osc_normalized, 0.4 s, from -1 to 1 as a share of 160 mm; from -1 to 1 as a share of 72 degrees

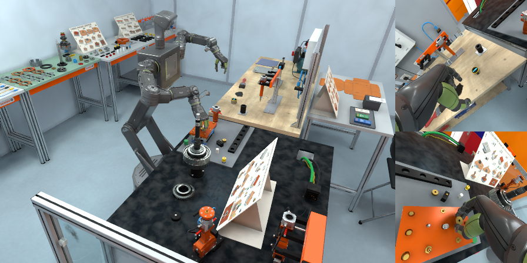R 436 -257 953, 0 1 -100, 83 -56 0, 16, tips 15 29 124, 24 60 125, 7 61 126, -10 42 56, -22 42 51. L 317 396 1067, 0 0 -100, -99 17 0, 34, tips 15 -13 124, 15 -80 125, 6 -43 74, -10 -40 66, -21 -39 60. Base. Camera 941 -1587 1834, -32 78 -54, 92 39 3

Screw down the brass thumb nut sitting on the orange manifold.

[0.003, 0.001, 0.000, -0.005, -0.006, -0.656, 0.98, 0.000, 0.000, 0.000, 0.000, 0.000, 0.000, 0.000, 0.000, 0.000, 0.000, 0.000, 0.000, 0.000, 0.000, 0.000, 0.000, 0.000, 0.000, 0.000, 0.000, 0.000, 0.30, 0.000, 0.000, 0.000, 0.000, 0.000, 0.000, 0.000, 0.000, 0.000, 0.000, 0.000, 0.000, 0.000, 0.000, 0.000, 0.000, 0.000, 0.000]
